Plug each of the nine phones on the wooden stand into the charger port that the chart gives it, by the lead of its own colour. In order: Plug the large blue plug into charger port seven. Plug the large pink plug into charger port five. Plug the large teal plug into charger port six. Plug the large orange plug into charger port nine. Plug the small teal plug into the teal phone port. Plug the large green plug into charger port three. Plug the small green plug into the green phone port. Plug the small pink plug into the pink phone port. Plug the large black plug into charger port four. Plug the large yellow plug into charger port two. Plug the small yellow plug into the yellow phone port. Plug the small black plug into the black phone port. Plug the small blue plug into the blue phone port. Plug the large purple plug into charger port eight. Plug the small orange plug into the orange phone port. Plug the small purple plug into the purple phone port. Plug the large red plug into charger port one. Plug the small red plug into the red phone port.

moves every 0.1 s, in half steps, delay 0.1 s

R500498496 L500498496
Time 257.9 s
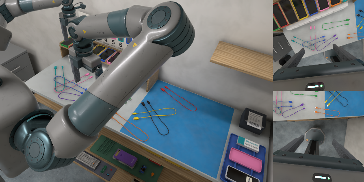C543 R461651413500600500578500437128e523555363 L421664518500600500578500437128e339616507

B504498503
B513495511
B525490522
B535486531
L509502505 B543483537
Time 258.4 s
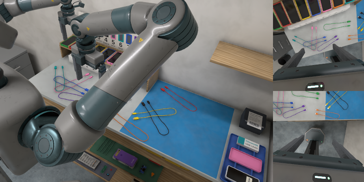C543 R464650419501600500581500441128e528555370 L419664522500600500581500441128e339616508

B546483539
B543484538
B537486533
B528489525
R494496491 B516494515
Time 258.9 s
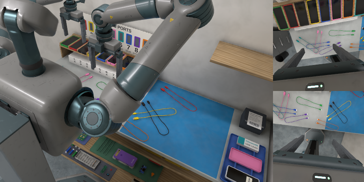C543 R476651443500600500588500453128e546555405 L417665539500600499588500453128e338616512

hold
hold
hold
hold
hold
